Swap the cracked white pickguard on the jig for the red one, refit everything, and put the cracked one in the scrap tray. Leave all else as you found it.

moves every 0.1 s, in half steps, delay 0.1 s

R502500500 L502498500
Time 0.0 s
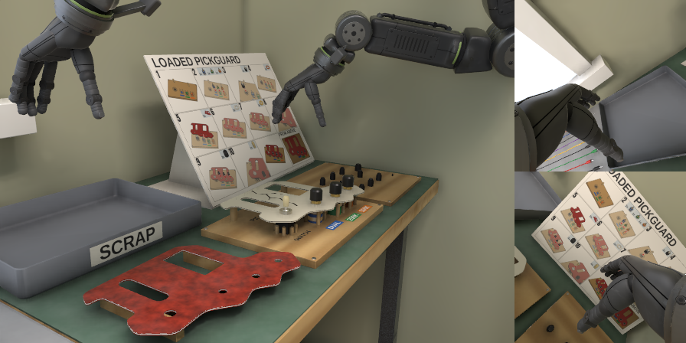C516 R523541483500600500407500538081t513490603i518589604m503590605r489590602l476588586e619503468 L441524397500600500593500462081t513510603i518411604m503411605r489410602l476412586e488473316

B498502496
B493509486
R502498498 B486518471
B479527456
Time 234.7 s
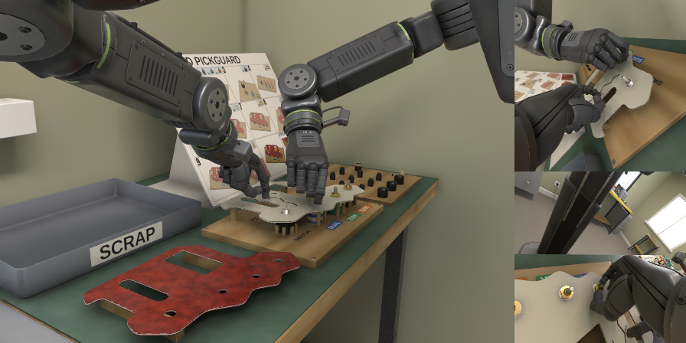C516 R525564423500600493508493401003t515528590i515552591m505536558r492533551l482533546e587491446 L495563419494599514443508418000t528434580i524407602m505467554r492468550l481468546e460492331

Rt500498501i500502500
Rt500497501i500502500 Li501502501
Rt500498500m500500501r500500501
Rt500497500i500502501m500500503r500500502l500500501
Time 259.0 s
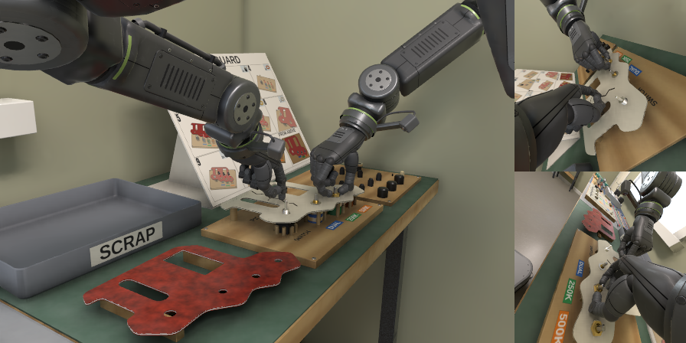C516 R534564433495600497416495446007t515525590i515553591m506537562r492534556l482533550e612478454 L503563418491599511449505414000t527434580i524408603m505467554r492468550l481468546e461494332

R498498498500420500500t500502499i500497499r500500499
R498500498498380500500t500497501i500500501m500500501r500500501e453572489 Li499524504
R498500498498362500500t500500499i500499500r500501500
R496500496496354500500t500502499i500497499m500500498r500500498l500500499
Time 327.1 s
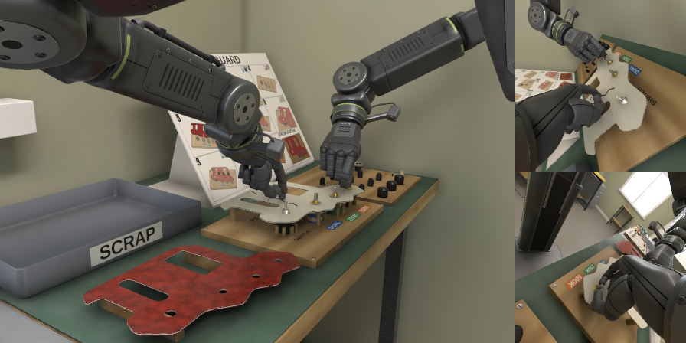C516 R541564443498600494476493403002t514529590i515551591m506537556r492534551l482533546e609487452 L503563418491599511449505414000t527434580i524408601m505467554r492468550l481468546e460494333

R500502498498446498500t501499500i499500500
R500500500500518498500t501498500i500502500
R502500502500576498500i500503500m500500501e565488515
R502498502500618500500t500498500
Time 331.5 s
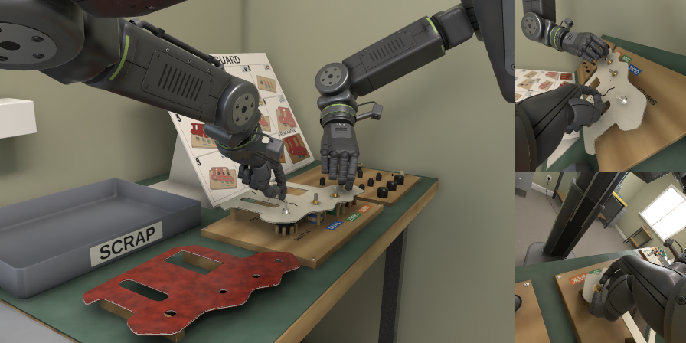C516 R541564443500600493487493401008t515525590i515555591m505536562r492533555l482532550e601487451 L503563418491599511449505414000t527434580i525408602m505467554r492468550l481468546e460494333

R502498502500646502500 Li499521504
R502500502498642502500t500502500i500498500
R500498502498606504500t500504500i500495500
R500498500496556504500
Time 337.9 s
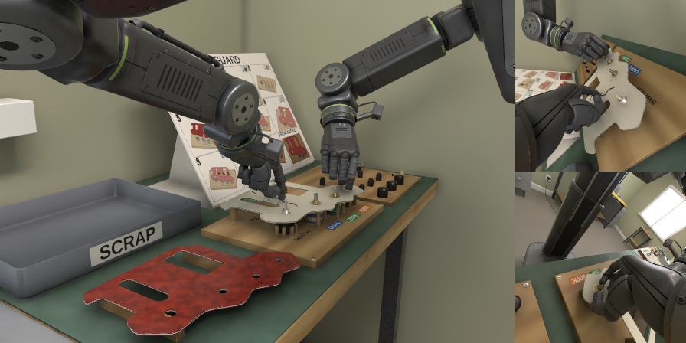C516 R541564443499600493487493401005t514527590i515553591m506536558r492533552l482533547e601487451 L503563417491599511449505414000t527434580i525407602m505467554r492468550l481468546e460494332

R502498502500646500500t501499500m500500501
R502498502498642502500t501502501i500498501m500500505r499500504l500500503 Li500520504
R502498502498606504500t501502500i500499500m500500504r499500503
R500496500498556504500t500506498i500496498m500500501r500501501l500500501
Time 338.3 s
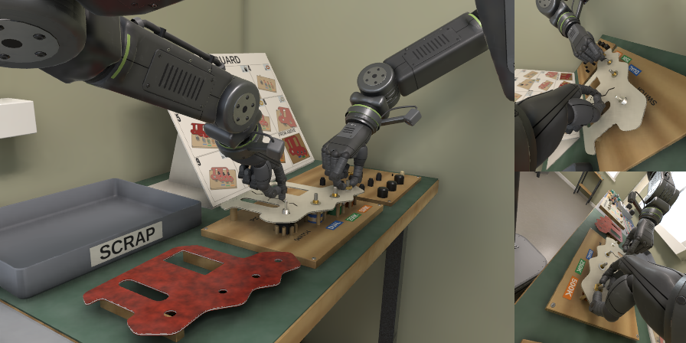C516 R541565443497600496429495429006t515526590i515553591m506536560r492533553l482533547e618483453 L503563418491599511449505414000t527434580i524408602m505467554r492468550l481468546e460494333

R498496500498484504500t501508496i501494497m500500497r500500498l500500498
R496498498500422502500l501500498e458538498
R496498498500382500500t501508497i501494498m500500497r500500498l501500498
R498500498500362502500t500508496i501493497m500500497r500500498l501501498e390536493
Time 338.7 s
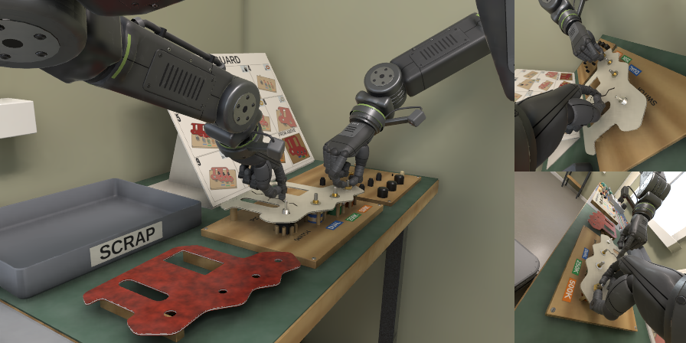C516 R541564443495600495428494431002t515529590i515552590m506536559r492533553l482533547e621483453 L503563418491599511449505414000t527434580i524408602m505467554r492468550l481468546e460494333

R498500496498354502500t500509496r500500498
R500502496498358500500t501507497i501494498l500500499e366514478 Li499519503
R500502496498396500500t500502499i500498499m500500501r500500501l500499500
R500502498498438498500t501499500i500501500l500499501
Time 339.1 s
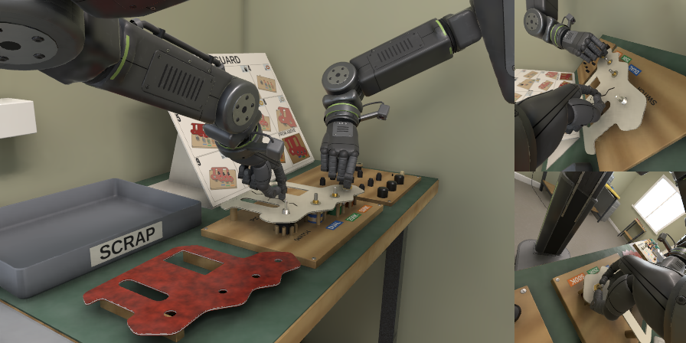C516 R541564443499600493493493400002t514529590i515552591m506536556r492533551l482533546e605488452 L503563418491599511449505414000t527434580i524408602m505467554r492468550l481468546e460494333

R502502498t501498500 Li499521504
Rt501498500i500503500
Rt500497500i500503500
Rt500497500
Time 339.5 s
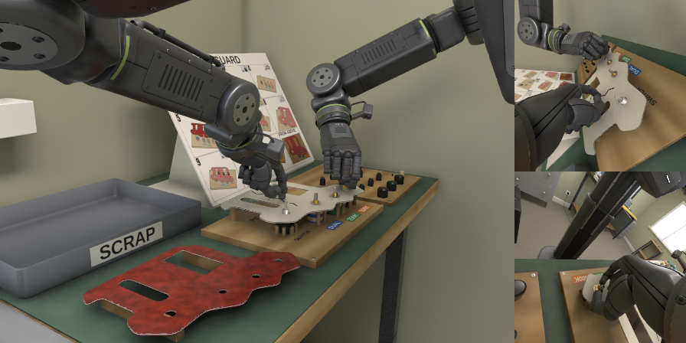C516 R541564443501600492512492401005t515527590i515554591m506536558r492533552l482533547e597489450 L503563418491599511449505414000t527434580i524408601m505467554r492468550l481468546e460494333

Rt499496500i499502500m500500502r500500501l500500501
Ri499501501m500500503r500500502l500500502
R500500500500508500500t499500500m499500504r500500503l500500503 Li500522505
R500498500500544500500t500504500i500498500e539494510
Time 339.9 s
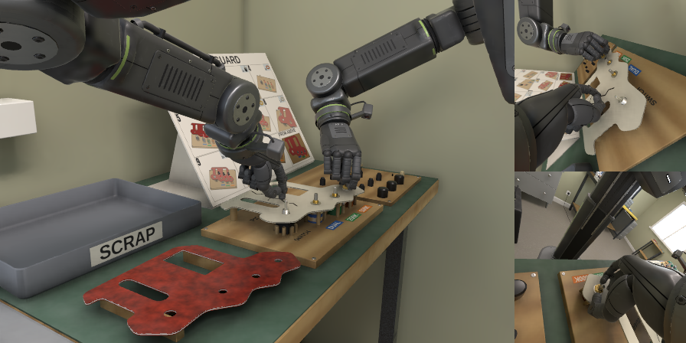C516 R541564443501600492512492401010t514523590i514556591m506536560r492533554l482533548e597488450 L503563418491599511449505414000t527434580i524408601m505467554r492468550l481468546e460494333

R498498502502586500500t500501500i500499500
R500498502500622500500t500502499i500497499e608480521 Li499521505
R502498500500640500500t500498500i500499500
R502498502498646502500
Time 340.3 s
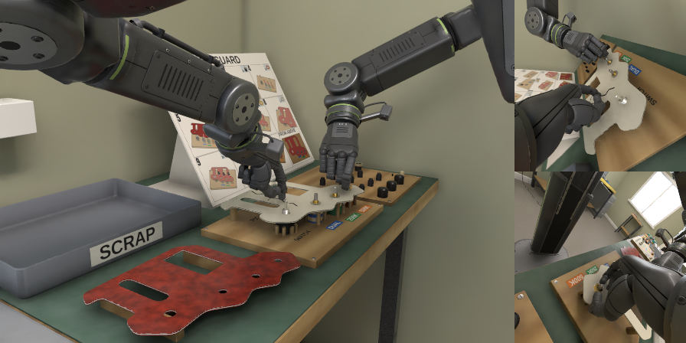C516 R541564443498600494470494405007t514526590i515554591m505536562r492533555l482533550e605487452 L503563418491599511449505414000t527434580i524408602m505467554r492468550l481468546e460494333

R502498502498642502500t500501501i500498501e598454506
R502498502498606504500t500504500i500496500
R500496500498556504500t500503500i500498500
R498498498498484502500t500502499i500497499
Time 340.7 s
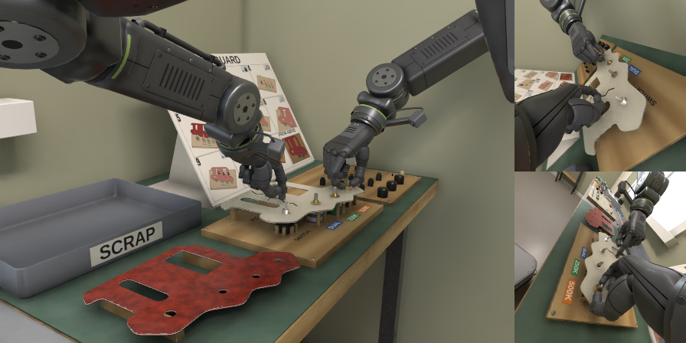C516 R541564443495600496419494441006t514526590i515553592m505536562r492533555l482533550e621481453 L503563418491599511449505414000t527434580i524408602m505467554r492468550l481468546e460494333

R496498498500422500500t501505498i501495497m501500498r500500498l500501498e458536498
R498500498500380500500t501507497i502492496m501500497r500500497l501500498 Li500521504
R498500498500360502500t501507497l501500498e392538491
R498500498498354502500t501508496i501492497m500500497r500500498l501500498
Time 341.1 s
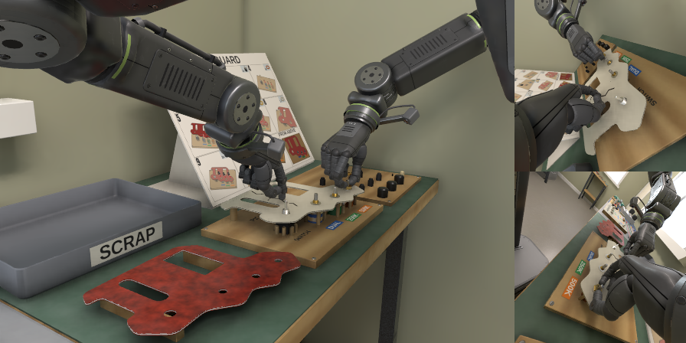C516 R541564443496600495441494420003t515528590i516551591m506536559r492533553l482533548e618484453 L503563418491599511449505414000t527434580i524408602m505467554r492468550l481468546e460494333

R500500496498358502500t501506497i501494497m500500498e366516478
R500500498498396500500t500502499i500498499m500500501r500501500l500500501
R500502498498446498500t500499500i500501500r500500501
R500500500500516498500t500498500
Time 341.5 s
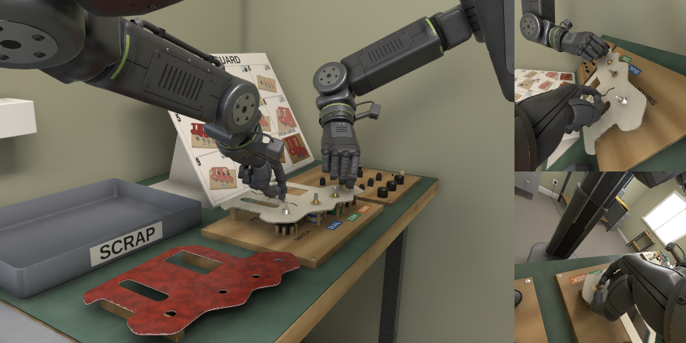C516 R541564443500600493504493400003t514528590i515551591m506536558r492534552l483533547e600488451 L503563418491599511449505414000t527434580i524408602m505467554r492468550l481468546e460494333

R502500502500576498500t500497500i500502500e567488515
R502498502500618500500t500498500i500502500
R502498502500638500500i500502500e619470518
R502498502500646500500m500500502r500500501l500500501
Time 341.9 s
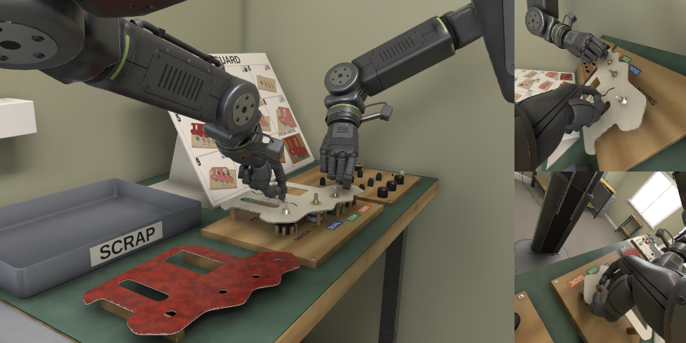C516 R541564443498600494470494405006t514525590i515553591m506536559r492533553l482533548e605487452 L503563418491599511449505414000t527434580i524408602m505467554r492468550l481468546e460494333

R502498502498642502500t500502501i500498501m499501503r500500502l500500502e604466505
R500498502498606504500t500501500i499499500
R500496500498556504500t500504499i500497499m500501500r500501500l500501500
R498496498498484504500t501507497i501493497m500500497r500500498l500500498 Li500520504
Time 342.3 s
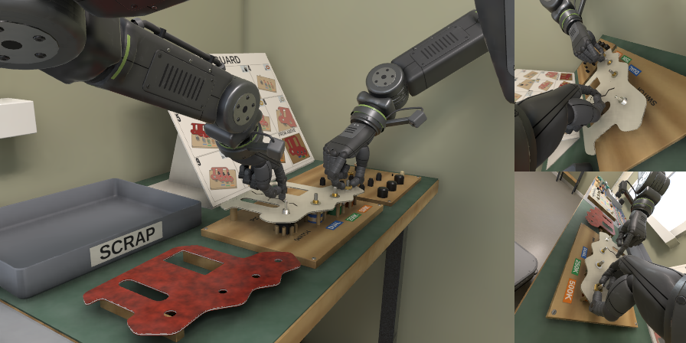C516 R541564443495600497417494445006t515527590i515553591m505537562r492533555l482533550e621481453 L503563418491599511449505414000t527434580i524408602m505467554r492468550l481468546e460494333

R496496496498424502500t501509496i501492496e464540496
R496498498500382502500t501507497i501494498m500500497r500500498l501500498
R496500498498362502500t501508496i501493497m500500497r500500498l501500498e390536491
R498500496498354502500t501509496r500500498
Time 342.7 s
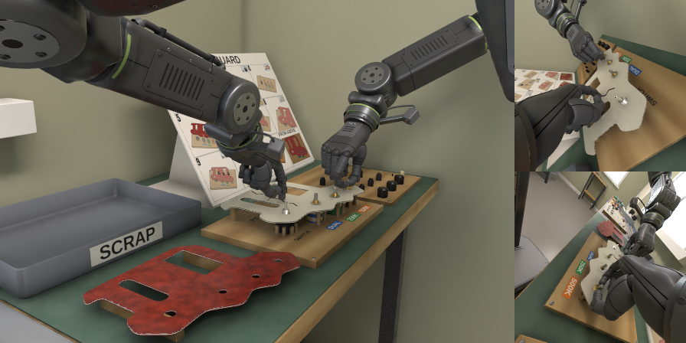C516 R541564443496600495441494420003t515528590i515551591m505537558r492534552l482533547e618485453 L503563418491599511449505414000t527434580i524408602m505467554r492468550l481468546e460494333

R498502496498358500500t500506497i501494498l500500499e362512478
R500502496498394500500t500502499i500498499m500500501r500500501l500500501
R500502498500446498500t500499500i500501500
R500500500500518498500i500502500
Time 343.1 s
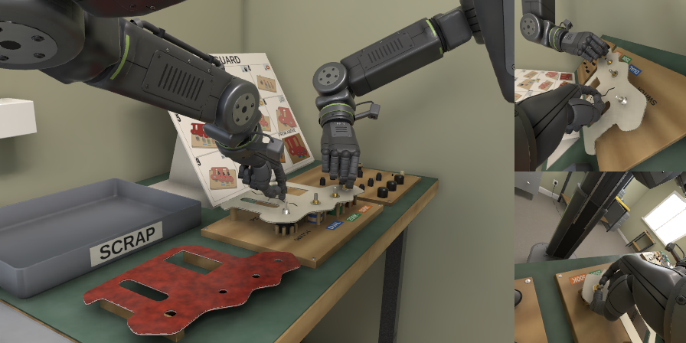C516 R541564443499600493500493400003t514528590i515551591m505537557r492533551l482533547e600488451 L503563418491599511449505414000t527434580i524408602m505467554r492468550l481468546e460494333

R502500502500578498500t500498500e567490515
R502498502500618500500i500502500
R502498502500638500500e623472517
R502498502500646500500t500499500m500500502r500500501l500500501
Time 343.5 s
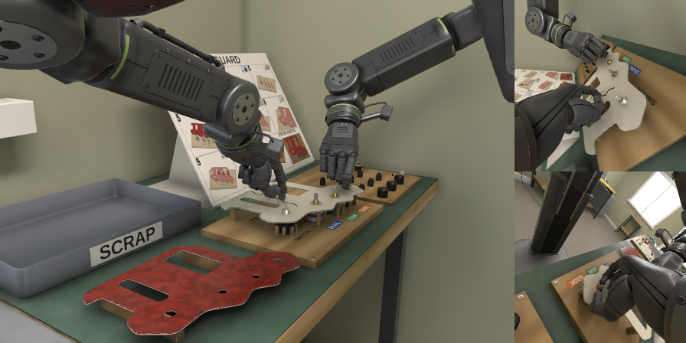C516 R541564443498600494470493405006t514526590i515553591m505537558r492533552l482533548e605487452 L503563418491599511449505414000t527434580i524408602m505467554r492468550l481468546e460494333

R502498502498642502500t500503501i500498501m500500505r499500503l500500503e598454506
R502498502498606504500t500502500i499500500m500500504l500500502
R500496500498556504500t501504499i500497499m500500501r500501501l500500501
R498498498498484502500t501507496i501494497m500500497r500500498l500500498
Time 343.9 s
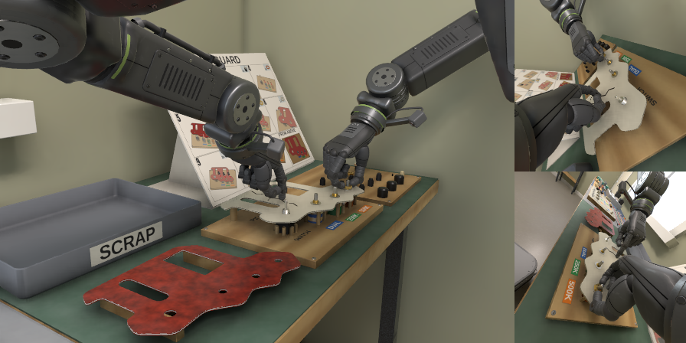C516 R541564443495600496419494441005t514527591i515553591m505537562r492533555l482533550e621481453 L503563418491599511449505414000t527434580i524408602m505467554r492468550l481468546e460494333

R496498496500422500500t501508496i501493497e458534498
R496500498500380500500m500500497r500500498
R498500498498360502500t501508496i501494497m500500497r500500498l501500498e390536491
R498500496498354502500t501509496r500500498
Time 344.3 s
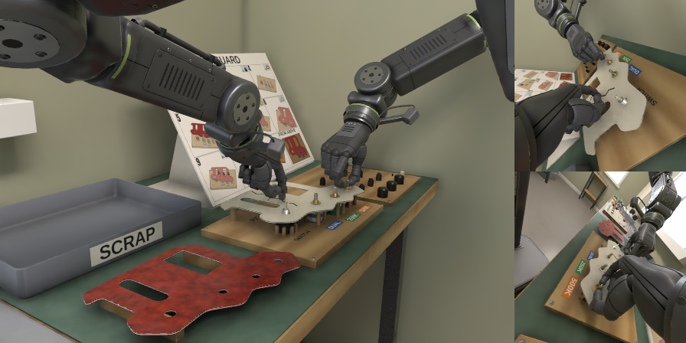C516 R541564443497600495441494419003t515529590i515552590m505537558r492533553l482533548e618484453 L503563418491599511449505414000t527434580i524408602m505467554r492468550l481468546e460494333

R500500496498360502500t500506497i501495498e370516478
R500500496498396500500t500502499i500498499m500500501r500500501l500500501
R500500498498446500500t500499500i500501500
R500500500500516498500t501498500e506494503
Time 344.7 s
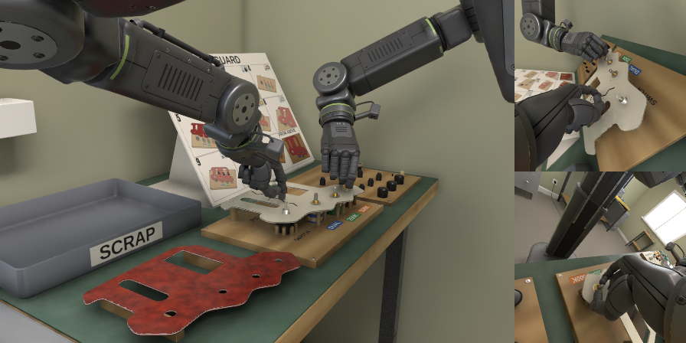C516 R541564443500600493504493400003t515528590i515552590m505537557r492533552l482533547e600488451 L503563418492599511449505414000t527434580i525408602m505467554r492468550l481468546e460494333

R502500500500576498500t500498500i500502500
R502498502500618498500i500501500e602480521
R502498500500638500500
R502498502500646500500
